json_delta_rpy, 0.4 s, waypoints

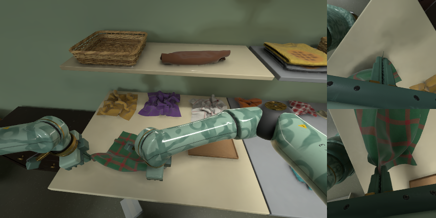R 309 46 920, 12 0 -99, 99 2 12, 2. L 313 323 922, 13 0 -99, 86 50 11, 2. Base. Head 6 46. Camera 135 9 1407, 69 7 -72, 10 -100 0

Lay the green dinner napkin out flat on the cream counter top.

{"right": {"position": {"x": -31.6, "y": -1.2, "z": -18.6}, "rotation": {"roll": 0.0, "pitch": 4.2, "yaw": -0.1}, "grip": 0.00}, "left": {"position": {"x": -32.2, "y": -0.8, "z": -19.1}, "rotation": {"roll": -0.2, "pitch": 4.1, "yaw": -0.1}, "grip": 0.05}}
